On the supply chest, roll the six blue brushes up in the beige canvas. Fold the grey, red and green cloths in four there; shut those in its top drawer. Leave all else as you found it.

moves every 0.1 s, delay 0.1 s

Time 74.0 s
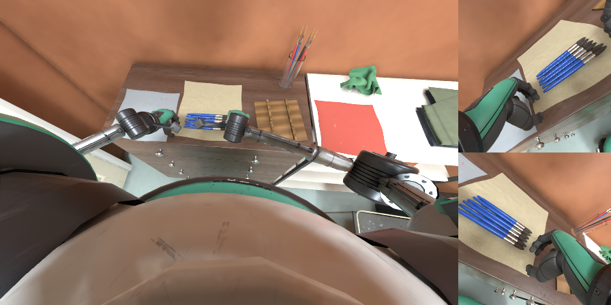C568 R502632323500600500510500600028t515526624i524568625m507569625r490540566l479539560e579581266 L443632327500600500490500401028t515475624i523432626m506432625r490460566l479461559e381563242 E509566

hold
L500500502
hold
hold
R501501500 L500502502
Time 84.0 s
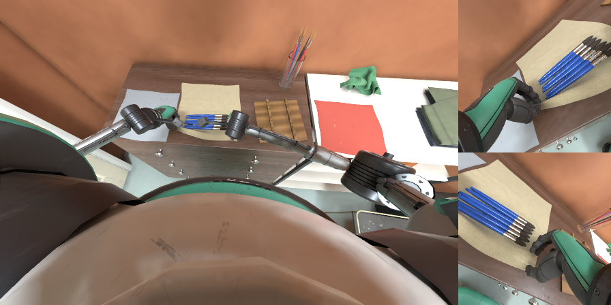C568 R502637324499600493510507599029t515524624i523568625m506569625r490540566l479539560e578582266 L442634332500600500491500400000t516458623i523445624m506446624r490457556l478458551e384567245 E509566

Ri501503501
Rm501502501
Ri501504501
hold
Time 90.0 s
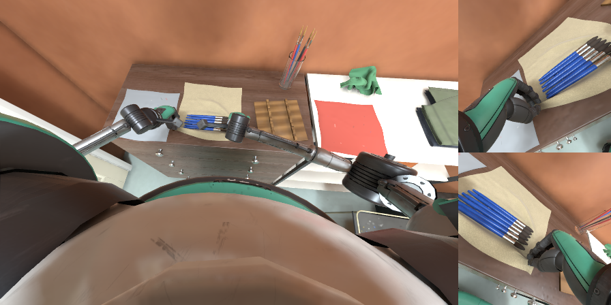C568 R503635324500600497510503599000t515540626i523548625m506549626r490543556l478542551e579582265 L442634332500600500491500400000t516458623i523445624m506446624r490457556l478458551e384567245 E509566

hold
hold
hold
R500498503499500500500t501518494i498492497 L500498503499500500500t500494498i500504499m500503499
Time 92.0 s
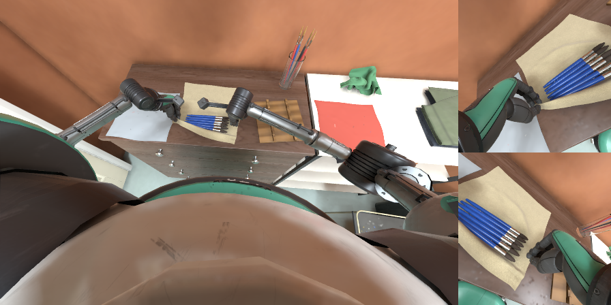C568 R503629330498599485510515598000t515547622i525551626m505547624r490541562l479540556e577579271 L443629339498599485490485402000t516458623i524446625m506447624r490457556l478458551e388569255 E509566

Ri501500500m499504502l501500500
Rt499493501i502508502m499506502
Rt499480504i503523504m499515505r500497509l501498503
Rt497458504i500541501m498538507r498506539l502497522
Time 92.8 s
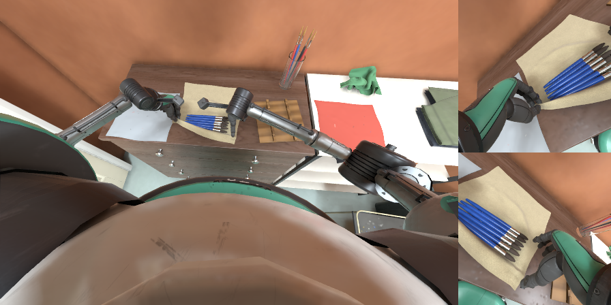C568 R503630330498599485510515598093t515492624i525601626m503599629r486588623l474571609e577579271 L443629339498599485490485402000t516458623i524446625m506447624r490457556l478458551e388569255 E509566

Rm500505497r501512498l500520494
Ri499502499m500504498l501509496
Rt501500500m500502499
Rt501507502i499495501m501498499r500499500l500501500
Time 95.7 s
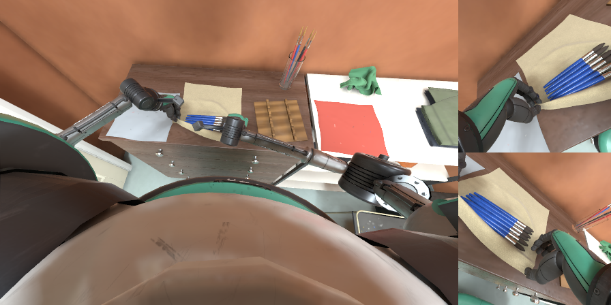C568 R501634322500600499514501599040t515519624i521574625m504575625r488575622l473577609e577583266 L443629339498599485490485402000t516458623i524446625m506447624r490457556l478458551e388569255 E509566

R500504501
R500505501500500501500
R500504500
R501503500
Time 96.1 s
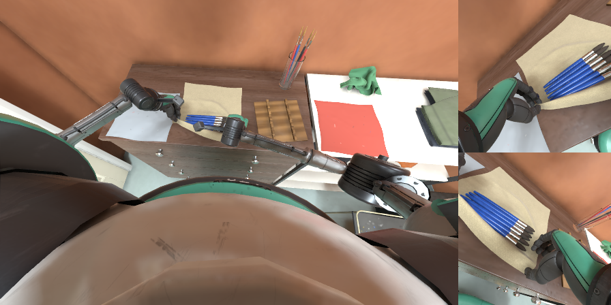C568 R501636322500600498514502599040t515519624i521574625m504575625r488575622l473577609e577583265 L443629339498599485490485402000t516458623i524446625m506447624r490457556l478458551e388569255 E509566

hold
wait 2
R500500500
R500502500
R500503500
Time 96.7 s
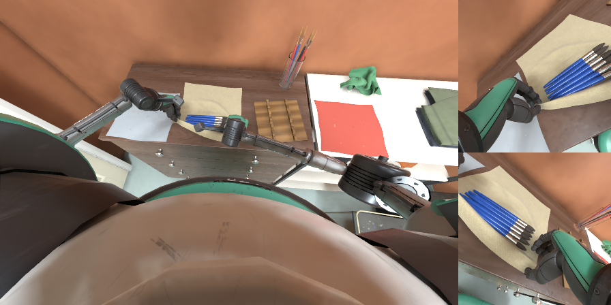C568 R501637322499600499514501599040t515519624i521574625m504575625r488575622l473577609e577583265 L443629339498599485490485402000t516458623i524446625m506447624r490457556l478458551e388569255 E509566

R500504500
hold
R500504499
hold
hold
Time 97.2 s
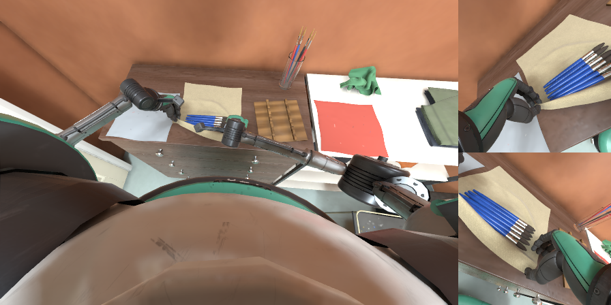C568 R501637323499600499514501599040t515519624i521574625m504574625r488575622l473577609e577583265 L443629339498599485490485402000t516458623i524446625m506447624r490457556l478458551e388569255 E509566

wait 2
Rt500505500i500495500m500496500r500495500l500495500
hold
Rt500505500i500495500m500496500r500495500l500495500
Rt500505500i500495500m500496500r500495500l500495500
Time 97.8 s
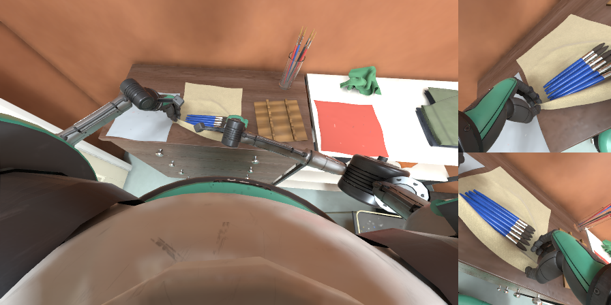C568 R501637323499600499514501599034t515522624i521571625m504571625r488571622l472572609e577583265 L443629339499599485490485402000t516458623i524446625m506447624r490457556l478458551e388569255 E509566

Rt500505500i500495500m500496500r500495500l500495500
Rt500505500i500495500m500496500r500495500l500495500
Rt501505500i500495500m500496500r500495500l500495500
Rt501506500i500495500m500496500r500495500l500495500
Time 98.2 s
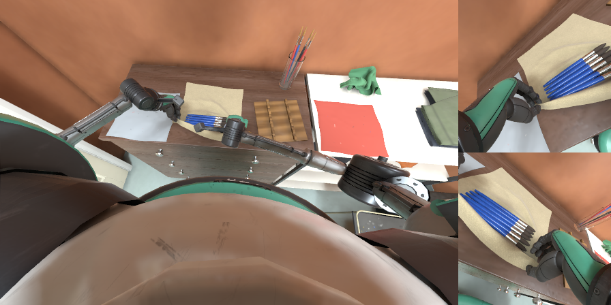C568 R501637323499600499514501599025t514526625i521566626m504566625r488564622l472566609e577583265 L443629339498599485490485402000t516458623i524446625m506447624r490457556l478458551e388569255 E509566

R501503500t500506500i500494500m500496501r500495500l500495500
Rt500506500i500494500m500496501r500495500l500495500
R501504500t500506500i500494500m500495500r500494500l500494500
Rt500506500i500494500m500494500r500494500l500494500
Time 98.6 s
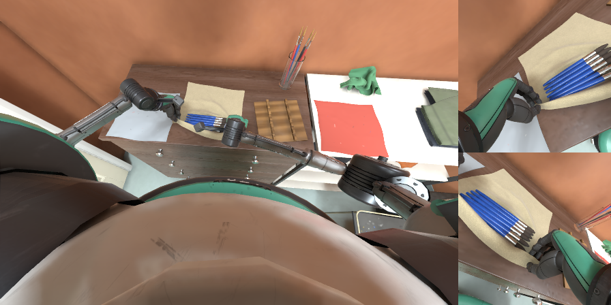C568 R501637323499600499514501599012t515532625i521559626m504560626r488557622l472559609e577583265 L443629339498599485490485402000t516458623i524446625m506447624r490457556l478458551e388569255 E509566

Rt500506500i500493500m500495500r500494500l501494500
Rt500507500i500493500m500495500r500494500l501494500
R501504499t500507500i500492499m500494500r500494500l500494500
Rt500508499i500493498m500494500
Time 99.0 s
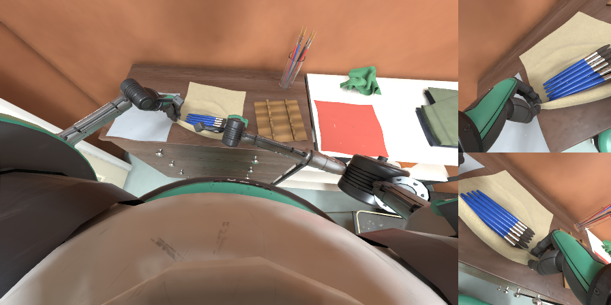C568 R501637323499600499514501599000t514538625i521552626m504554626r487550622l472552610e577583265 L443629339498599485490485402000t516458623i524446625m506447624r490457556l478458551e388569255 E509566

Rt501503499m500494499
Rt501506498i500496499m500498499
Rt501511497i499494498m500498499
Rt501516495i499492497m500497498
R501503499
hold
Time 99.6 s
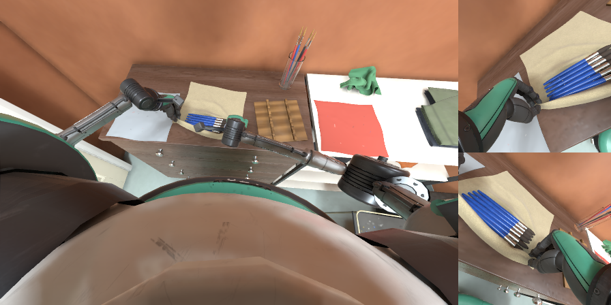C568 R501637322499600499514501599000t514539625i521551626m504551626r487547622l472549609e577583265 L443629339498599485490485402000t516458623i524446625m506447624r490457556l478458551e388569255 E509566

R501504500
hold
hold
hold
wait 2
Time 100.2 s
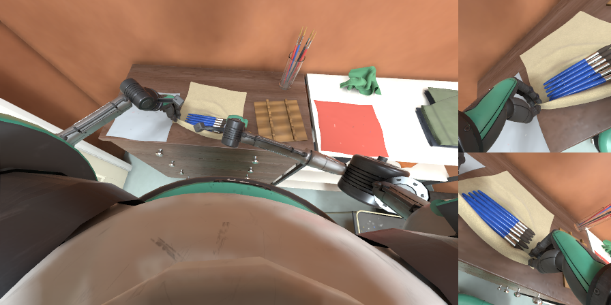C568 R501637322499600499514501599000t514540625i522551626m503551626r487547622l472549609e577583265 L443629339499599485490485402000t516458623i524446625m506447624r490457556l478458551e388569255 E509566

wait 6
R502502503499500500500
R502499505498500499500
R502497507498499499500
R501495507498499500500
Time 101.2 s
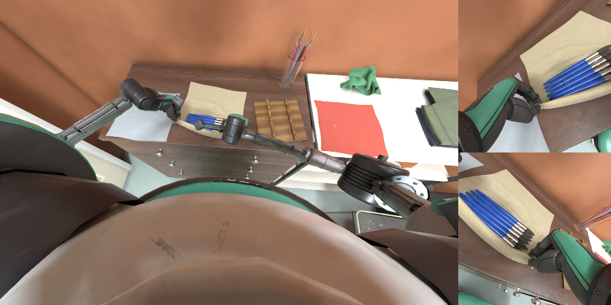C568 R501637323500600497514503599000t514540625i522551626m503551626r487547622l472549609e577583265 L443629339499599485490485402000t516458623i524446625m506447624r490457556l478458551e388569255 E509566

R502494506498500501500
R502494506498500500500
R502494507497499500500
R501495507
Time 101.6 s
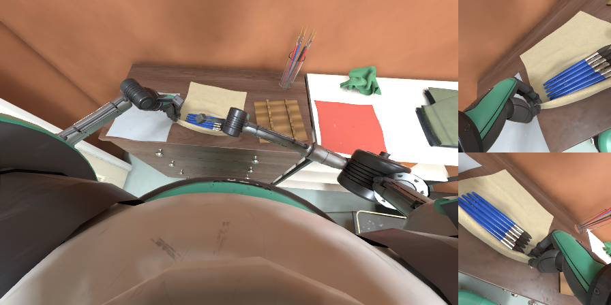C568 R502635326500600493513507599000t514540625i522551626m503551626r487547622l472549609e576582267 L443629339498599485490485402000t516458623i524446625m506447624r490457556l478458551e388569255 E509566

R501495507497500501500
R502495507497500501500
R502495507497499500500
R502495507498499500500
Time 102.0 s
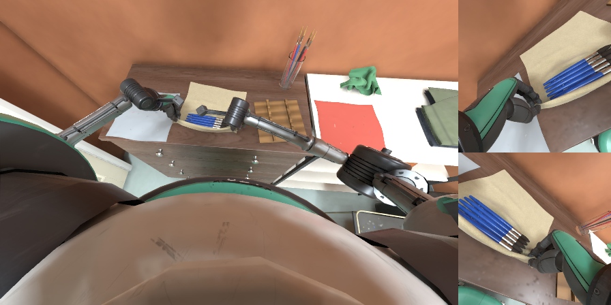C568 R502633329499599489512511599000t514540625i522551626m503551626r487547622l472549609e576581269 L443629339498599485490485402000t516458623i524446625m506447624r490457556l478458551e388569255 E509566

R502495507498500500500
R502496507497500500500
hold
hold
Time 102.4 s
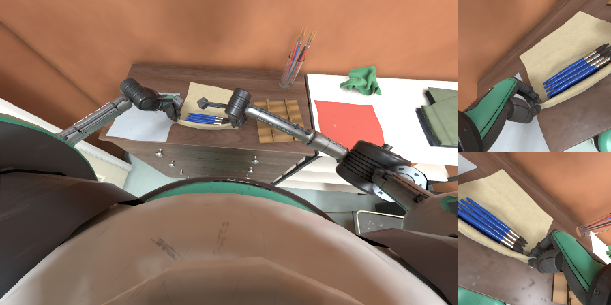C568 R503631332499599485512515598000t514540625i522551626m503551626r487547622l472549609e575579271 L443629339498599485490485402000t516458623i524446625m506447624r490457556l478458551e388569255 E509566

hold
hold
hold
hold
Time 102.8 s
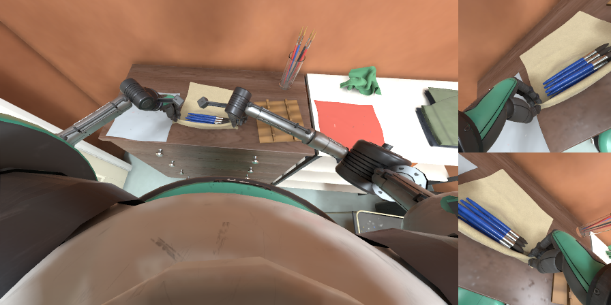C568 R503631332499599485512515598000t514540625i522551626m503551626r487547622l472549609e575579271 L443629339498599485490485402000t516458623i524446625m506447624r490457556l478458551e388569255 E509566

hold
hold
R500498501 L501499503499501500500
R501497501499501501500 L501498505
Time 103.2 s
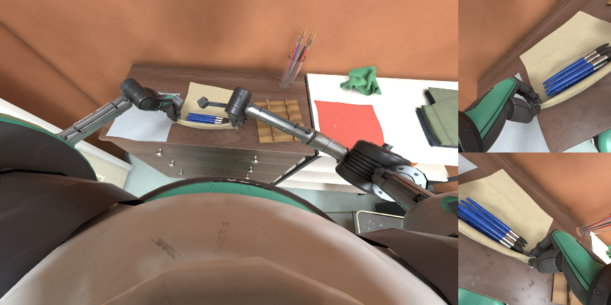C568 R503631332499599485512515598000t514540625i522551626m503551626r487547622l472549609e575579271 L443629339498599485490485402000t516458623i524446625m506447624r490457556l478458551e388569255 E509566

R501496502498502501500 L501497506499502500500
R501497502 L501498506498502500500
R501497502499501500500 L502497507498502500500
R501497501498502500500 L502497507499502501500
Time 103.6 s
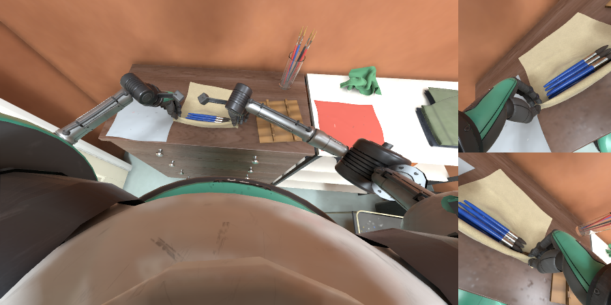C568 R504629333498599483514517598000t514540625i522551626m503551626r487547622l472549609e575579272 L443629341498598483487482402000t516458623i524446625m506447624r490457556l478458551e389570258 E509566

R501496501 L501497506499502501500
R501496501499502501500 L501498506499502500500
R501497502499502501500 L501497506499502500500
R501497501498501500500 L502497506498502500500
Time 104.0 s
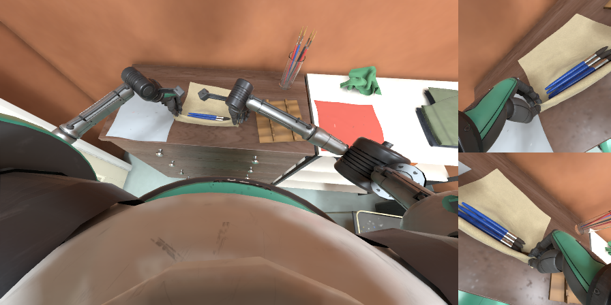C568 R504628333496598481516519597000t514540625i522551626m503551626r487547622l472549609e574578272 L444628344497598481484481403000t516458623i524446625m506447624r490457556l478458551e391571261 E509566

R501497501498501500500 L502497507
R501497502499502500500 L501497507499501500500
R501496502499502500500 L501498506499502500500
R501496502499502500500 L502497506499502501500
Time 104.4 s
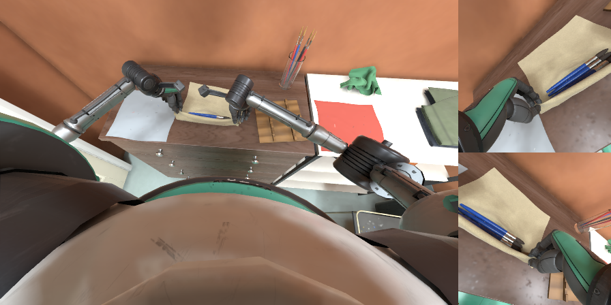C568 R504627334496598479518521596000t514540625i522551626m503551626r487547622l472549609e574578273 L444626347496598479482479404000t516458623i524446625m506447624r490457556l478458551e392572263 E509566

R501497502499501501500 L502497506498502501500
R501497501498501501500 L502497506498502500500
R501496501498502500500 L501498506499502500500
R500496501 L501497506499502500500
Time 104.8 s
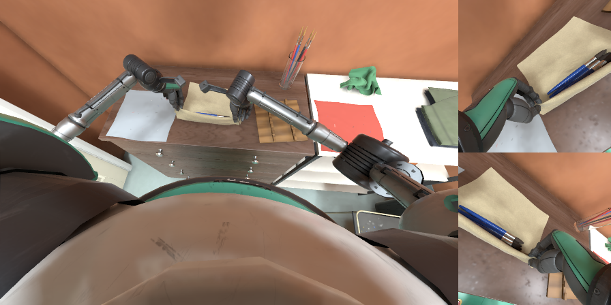C568 R505625334495597477520524595000t514540625i522551626m503551626r487547622l472549609e573578273 L445625350495597476479476405000t516458623i524446625m506447624r490457556l478458551e394572267 E509566

R500498501 L501498504
hold
hold
hold
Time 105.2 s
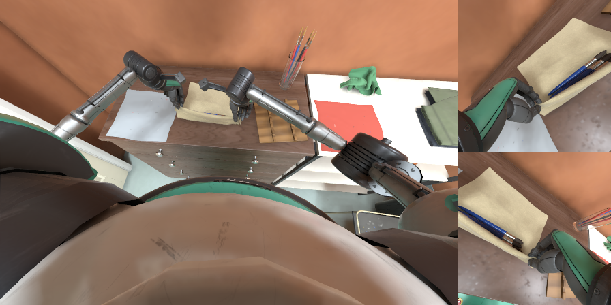C568 R505625335495597476521524595000t514540625i522551626m503551626r487547622l472549609e573577274 L445625351495597476478475406000t516458623i524446625m506447624r490457556l478458551e396572269 E509566

hold
hold
hold
hold
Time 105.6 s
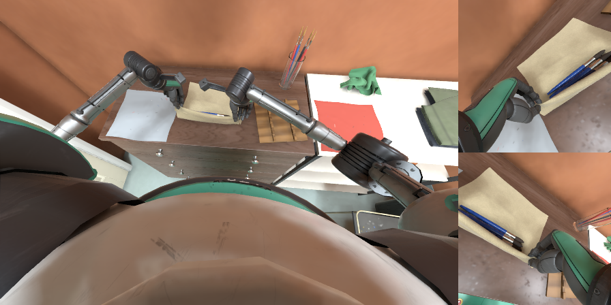C568 R505625335495597476521524595000t514540625i522551626m503551626r487547622l472549609e573577274 L445625351495597476478475406000t516458623i524446625m506447624r490457556l478458551e396572269 E509566

hold
hold
hold
hold
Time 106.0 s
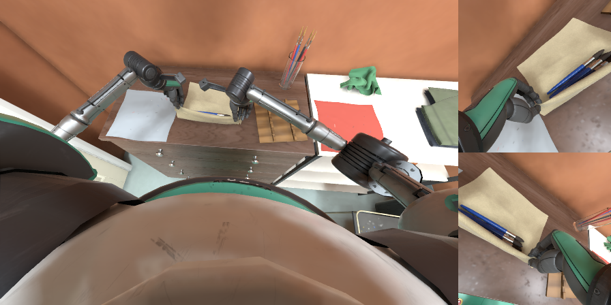C568 R505625335495597476521524595000t514540625i522551626m503551626r487547622l472549609e573577274 L445625351495597476478475406000t516458623i524446625m506447624r490457556l478458551e396572269 E509566

hold
hold
hold
hold
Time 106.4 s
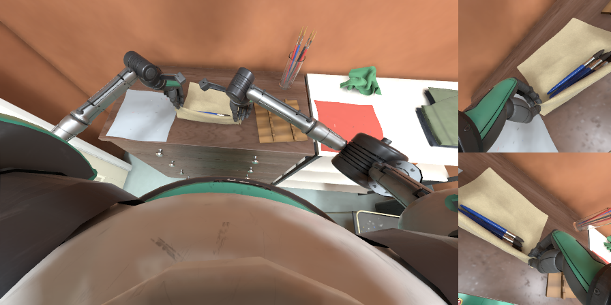C568 R505625335495597476521524595000t514540625i522551626m503551626r487547622l472549609e573577274 L445625351495597476478475406000t516458623i524446625m506447624r490457556l478458551e396572269 E509566

R500500500498501501500 L500500503498500501500
R500501501496501501500 L501500507497501501500
R501502502496501501500 L502500509497501501500
R501503503496501501500 L502501508496501501500
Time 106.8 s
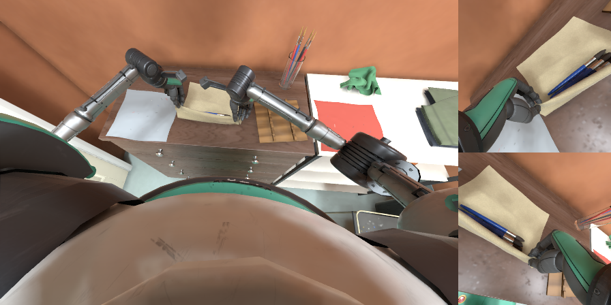C568 R505625335494596473522528593000t514540625i522551626m503551626r487547622l472549609e572577274 L446625353494596473478472407000t516458623i524446625m506447624r490457556l478458551e397573271 E509566

R501503502496501501500 L502501507496500501500
R500502502497501501500 L502501507497501501500
R500502502497501501500 L502501507497501501500
R500502502496501501500 L501501507496501501500
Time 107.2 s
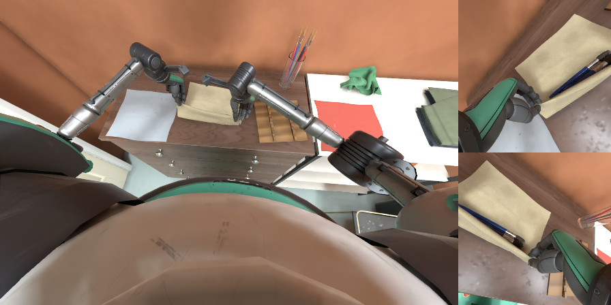C568 R505626336492594468523533591000t514540625i522551626m503551626r487547622l472549609e571577275 L446625356492594468477467408000t516458623i524446625m506447624r490457556l478458551e401573275 E509566

R501503503496501501500 L501501507496501501500
R501503503496500501500 L502501506497500501500
R501503503496500501500 L502502505497500502500
R501502503497501501500 L502502506497501501500
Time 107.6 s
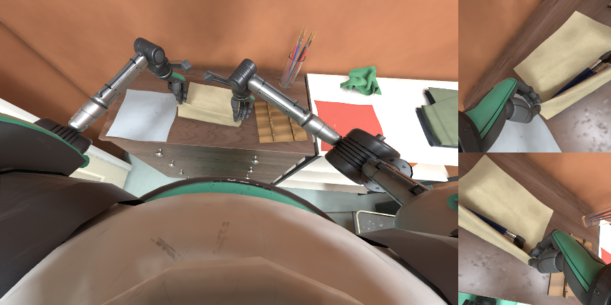C568 R505628337490592462523539589000t514540625i522551626m503551626r487547622l472549609e569576276 L447626358490592462477461411000t516457623i524446625m506447624r490457556l478458551e405573280 E509566

R501503503497501501500 L501503505496501501500
R501503504496501501500 L501504505496501501500
R501503504496500501500 L502504505496500501500
R501503504496500501500 L502505505496500501500
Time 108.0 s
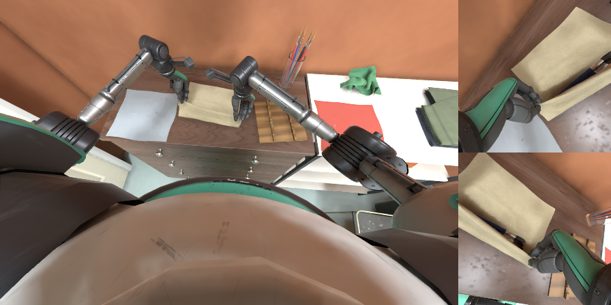C568 R505629338488589456523545586000t514540625i522551626m503551626r487547622l472549609e566575278 L447628361488589456477455414000t516457623i524446625m506447624r490457556l478458551e410573285 E509566

R502504504496501501500 L502506505497501502500
R501504504496501502500 L501506504497501502500
R501504504497500501500 L501506504497500501500
R501503504497500501500 L502506504497500501500
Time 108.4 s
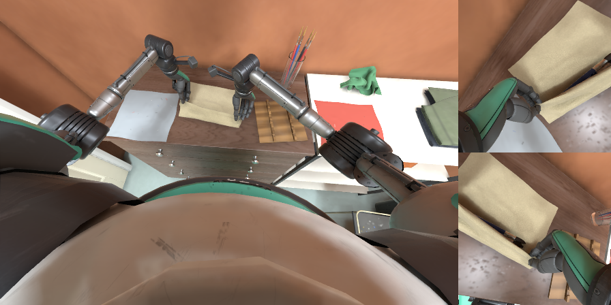C568 R505631340486586452523550583000t514540625i522551626m503551626r487547622l472549609e565575279 L448630362486587452477450416000t516457623i524446625m506447624r490457556l478458551e414573288 E509566

R501502503 L501504503498501501500
hold
hold
hold
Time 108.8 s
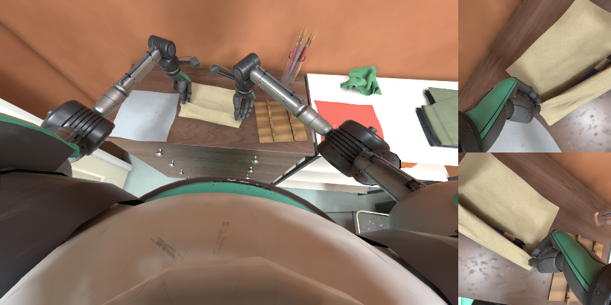C568 R506632341485585450523553582000t514540625i522551626m503551626r487547622l472549609e563574279 L448632363485585450477448418000t516457623i524446625m506447624r490457556l478458551e417572290 E509566

hold
Rt502513495m501497498
Rt502507497i499497499m501501499r500505500l499505500 Lt500492497i498503498m499502498r500501501l500501501
Rt501495499i499508500m500510500r500510500l499513501 Lt499506500i499494500m500493500r500501504l501502505
Rt501487499i499515500m500512499r499521502l500519500 Lt499515501i500488500m500486501r500504507l501503506
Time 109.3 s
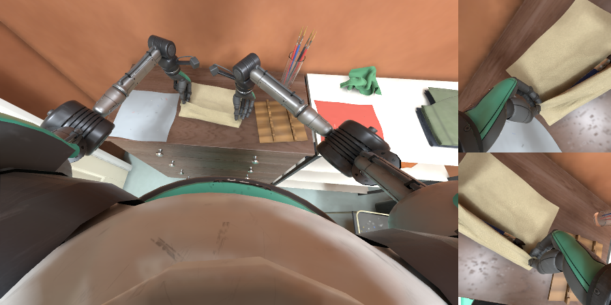C568 R506632341485585450523552582000t514540625i521552626m504552625r487550622l471552609e563574279 L448632363485585450477448418000t516457623i524445625m506447624r490457557l478458551e417572290 E509566

Rt501485500i500516500m500514500r500516500 Lt499518502i500487501m500486502r500502508l501502506
Rt500490500i500510499m500508500r500508499l501507499 Lt500512502i500492501m500492501l500501504
Rr501502499l501503500 Lr500500502
Rl501502500 Lt500501500r500500501l500500501
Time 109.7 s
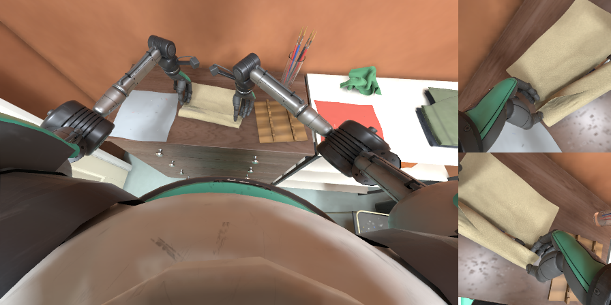C568 R506632341485585450523552582025t515527624i521567625m504567625r487567622l472568609e563574279 L448632363485585450477448418026t515474625i523433626m506433625r490460565l479461559e417572290 E509566

Rr500501500
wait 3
R500495502 L501495501
R501490504e501494506 L501490503
R501487505 L501487505
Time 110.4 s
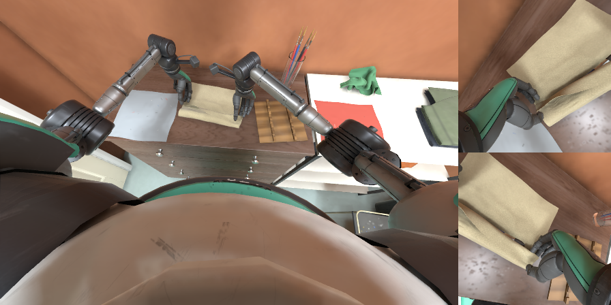C568 R506629342485585450523552582026t515526624i521568625m504567625r487568622l473570609e563573280 L448630364485585450477448418027t515474624i523432626m506433625r490460566l478461559e417572291 E509566

R501487504 L500487505
R501486504 L499486505
R501486504 L497486504
R502485503 L495486504
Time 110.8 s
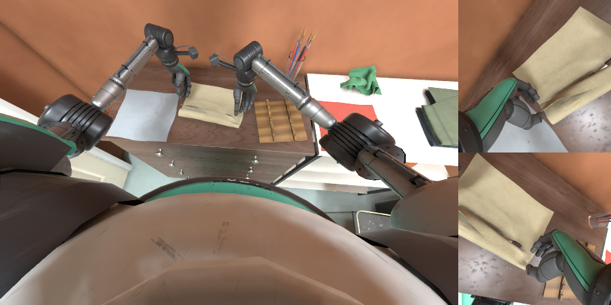C568 R506624343485585450523552582026t515526624i521568625m504567625r487568622l473570609e564571282 L448624366485585450477448418027t515474624i523432626m506433625r490460566l478461559e417570292 E509566

R502486502 L494487504
R503489501 L494489503
R503492501 L494491502
hold
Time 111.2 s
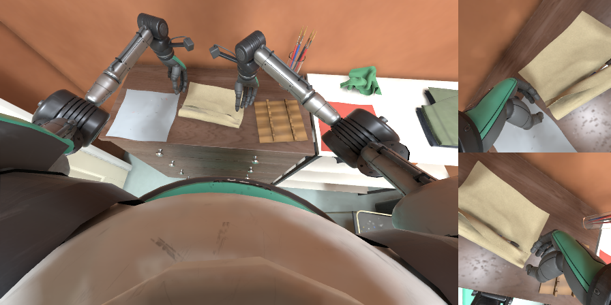C568 R507619344485585450523552582026t515526624i521568625m504567625r487568622l473570609e565569283 L446619367485585450477448418027t515474624i523432626m506433625r490460566l478461559e416568293 E509566

R500498500
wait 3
Lt500504501i500495501m500498500r500500501
Lt500515502i500482502m500488502r499501514l501502505
Lt500528501i499472501m499478503r498489539l501499526
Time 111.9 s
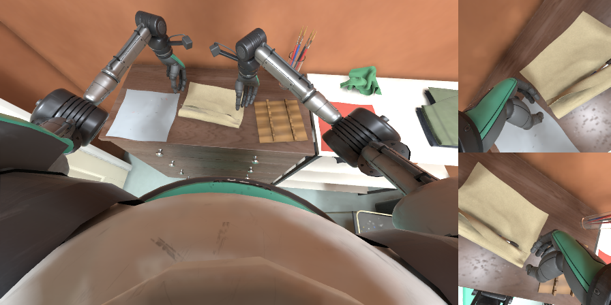C568 R507618344485585450523552582026t515526624i521568625m504567625r487568622l473570609e565569283 L445619367485585450477448418031t515476625i523429626m506431625r490460567l478461559e416567293 E509566

Lt500532498i498472498m498473501r495455553l497476546
Lt500523496i498480496m498474498r498435538l492441538
Lm499483497r500453515l492439515
Lr501475500l496464498
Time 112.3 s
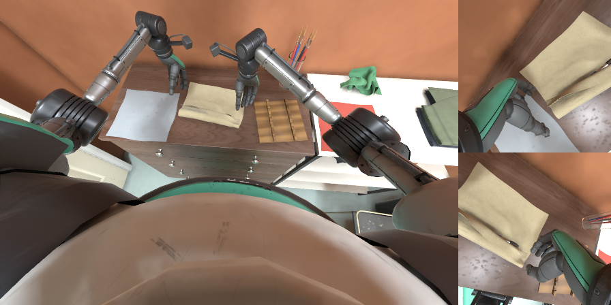C568 R507618344485585450523552582026t515526624i521568625m504567625r487568622l473570609e565569283 L445619367485585450477448418092t515508624i522398626m505403627r486420623l475437607e416567293 E509566

Lr500490498l500487495
Ll501494497
hold
Rt500497500i500503500m500503500r500503500l500503500
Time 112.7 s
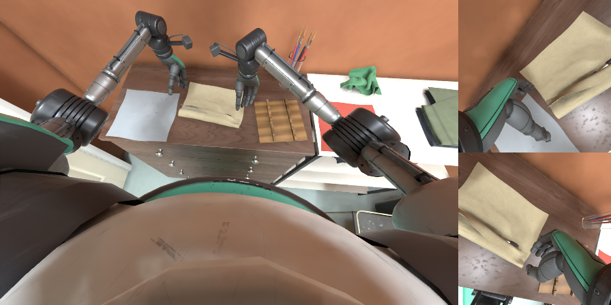C568 R507618344485585450523552582026t515526624i521568625m504567625r487568622l473570609e565569283 L445619367485585450477448418096t515512623i521394624m504394625r487394622l472398604e416567293 E509566

R504499498502498500500t500493500i500507500m500507500r500507500l500507500 L503500499503500499500
R509497496504495499500 L507502499507499497500
R514497493507491499500 L510503498511499496500
R517496491509489499500 L512504497513499496500
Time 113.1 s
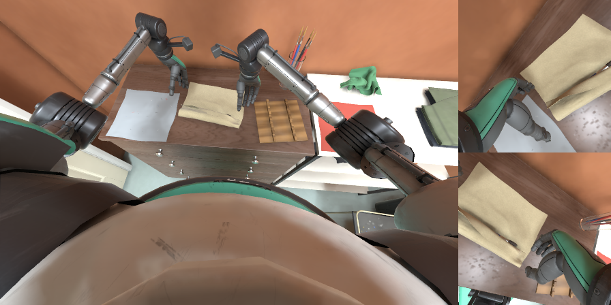C568 R509618344488587452520550584038t515521624i521573625m504573625r487574622l473576609e567570282 L446619367487588454477453415096t515512623i521394624m504394625r487393621l472396602e414569291 E509566

R519496491510488499500 L513504497515499496500
R520497491510487499500 L513504498516500495500
R520498491510487499500 L511504497516500495500
R520498491510488500500 L509504497515499495500
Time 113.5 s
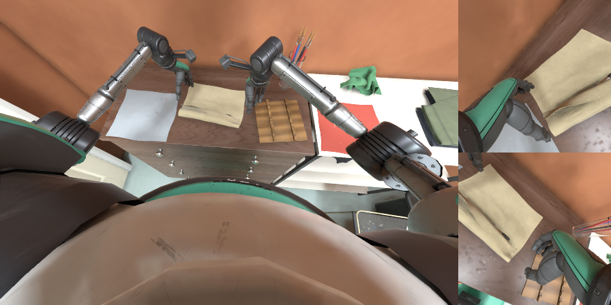C568 R519617340498594466502534594040t515519624i521575625m504574625r487575622l473577609e583572274 L453622368494597478475477406096t515512623i521394624m504394625r487393621l472396602e407575280 E509566

R521498491510487500500e532497481 L507503497515499495500
R521499491510487500500e531495480 L506503497515499496500e487504480
R521500491508486501500 L504502497513499496500
R522500492506485501500 L503502497510500497500
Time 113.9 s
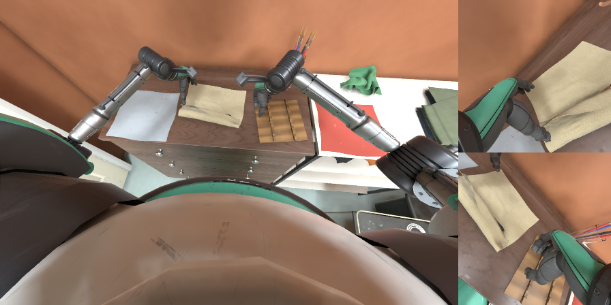C568 R527616338502598479486521597040t515519624i521575625m504574625r487575622l473577609e594571267 L456623367499600498475498403096t515512623i521394624m504394625r487393621l472396602e403576273 E509566

R522500493506485502500 L502502498509500497500
R522501493505485503500 L503502498509500497500
R523503492505485503500 L502503498509500498500
R522503493505485502500 L501502498508500498500
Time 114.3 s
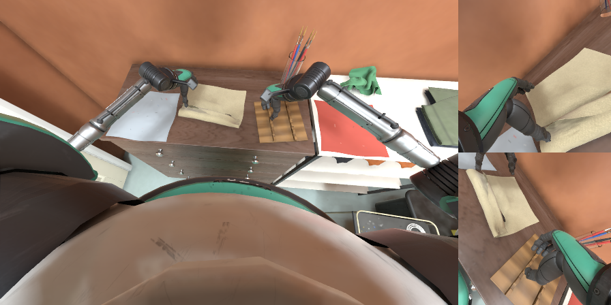C568 R537617335503599489464511592040t515519624i521575625m504574625r487575622l473577609e605568258 L457624367504599513475513404096t515512623i521394624m504394625r487393621l472396602e401578267 E509566

R520503494505487502500 L501501499508500498500
R518502495505489502500 L501501499507500498500
R515503495504490502500 L500501499505500498500
R511502497502492501500 L499500499504500499500
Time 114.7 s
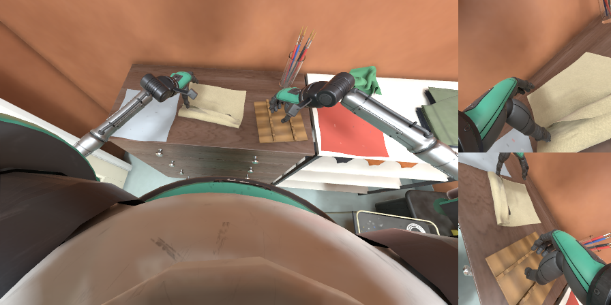C568 R545618332502600498445503584040t515519624i521575625m504574625r487575622l473577609e613563249 L458624367507597524476525406096t515512623i521394624m504394625r487393621l472396602e400580262 E509566

R506501499501496501500
L500500500501500500500
hold
hold
